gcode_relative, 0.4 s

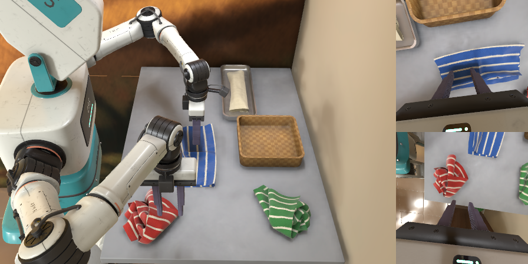R 348 -259 142, 0 0 -100, 99 -11 0, 39. L 451 111 37, -1 1 -100, -11 -99 0, 52. Base. Camera 357 -829 938, 8 72 -68, 99 -10 0

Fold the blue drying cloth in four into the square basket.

T2 G91 G1 X-4.9 Y-45.8 Z-3.1
